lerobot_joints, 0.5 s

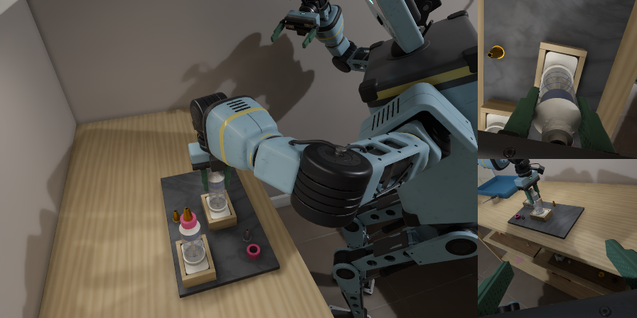R joints 90 46 -20 114 -72 79 -14, 472 -158 329, 19 88 -44, 98 -22 -1, 110. L joints -25 116 56 104 -76 84 -17, 488 388 132, 1 -1 -100, -78 -62 0, 43. Torso joints 367. Camera 211 879 662, 31 -71 -63, -92 -39 -1
{"right_j1.pos": 90.0, "right_j2.pos": 45.5, "right_j3.pos": -20.2, "right_j4.pos": 114.5, "right_j5.pos": -71.8, "right_j6.pos": 79.3, "right_j7.pos": -13.8, "right_grip.pos": 100, "left_j1.pos": -24.8, "left_j2.pos": 116.1, "left_j3.pos": 55.5, "left_j4.pos": 103.8, "left_j5.pos": -76.0, "left_j6.pos": 84.2, "left_j7.pos": -16.7, "left_grip.pos": 39, "t1.pos": 367.5}

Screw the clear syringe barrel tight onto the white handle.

{"right_j1.pos": 89.9, "right_j2.pos": 45.5, "right_j3.pos": -20.3, "right_j4.pos": 114.5, "right_j5.pos": -71.9, "right_j6.pos": 79.2, "right_j7.pos": -13.8, "right_grip.pos": 100, "left_j1.pos": -27.0, "left_j2.pos": 115.9, "left_j3.pos": 57.9, "left_j4.pos": 103.6, "left_j5.pos": -77.3, "left_j6.pos": 85.4, "left_j7.pos": -77.4, "left_grip.pos": 28, "t1.pos": 368.1}
